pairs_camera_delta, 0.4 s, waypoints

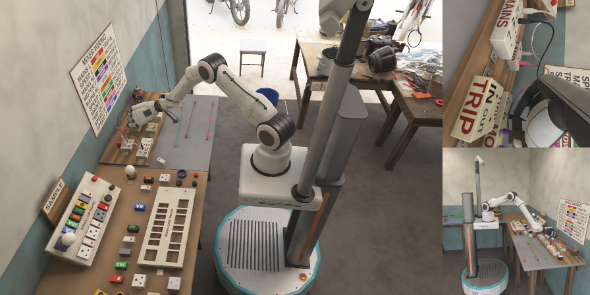R -492 -152 1671, -66 2 76, -64 52 -57, 0, tips 22 56 154, 26 80 157, 9 64 89, -14 61 80, -31 59 73. Base. Camera 1132, 0 -71 -71

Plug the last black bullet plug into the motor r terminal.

position x=+6 y=+13 z=+12 rotation rx=-0.5 ry=+0.3 rz=-0.3 thumb thumb_x=+7 thumb_y=+29 thumb_z=-18 index index_x=+6 index_y=-28 index_z=-19 middle middle_x=+0 middle_y=+0 middle_z=+0 ring ring_x=+0 ring_y=+0 ring_z=-1 little little_x=+1 little_y=+0 little_z=+0 | base forward=+0 left=+0 turn_left=+0.0
